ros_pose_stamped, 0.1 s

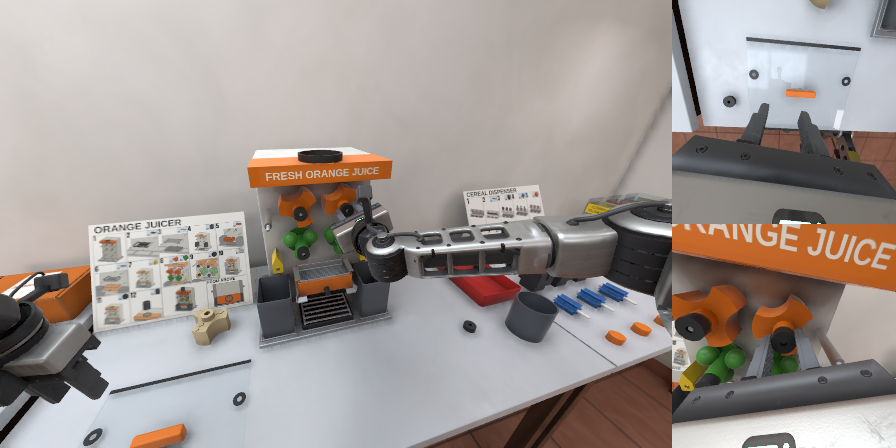R 626 -81 343, 99 17 0, 16 -91 38, 29. L 354 341 193, 15 0 -99, 0 -100 0, 42. Base. Camera 132 -9 541, 90 -8 -42, -9 -100 0
right_pose: {position: {x: 0.6262, y: -0.0811, z: 0.3432}, orientation: {x: 0.681, y: 0.195, z: 0.701, w: 0.078}}
right_gripper: {position: 0.0294}
left_pose: {position: {x: 0.3536, y: 0.3407, z: 0.1931}, orientation: {x: 0.997, y: 0.001, z: 0.074, w: 0.002}}
left_gripper: {position: 0.0416}
base: {forward: 0.0000, left: 0.0000, turn_left: 0.000}

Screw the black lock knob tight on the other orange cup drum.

right_pose: {position: {x: 0.6262, y: -0.0806, z: 0.3442}, orientation: {x: 0.707, y: 0.027, z: 0.700, w: -0.093}}
right_gripper: {position: 0.0000}
left_pose: {position: {x: 0.3532, y: 0.3407, z: 0.1932}, orientation: {x: 0.997, y: 0.001, z: 0.074, w: 0.002}}
base: {forward: 0.0001, left: 0.0000, turn_left: 0.000}
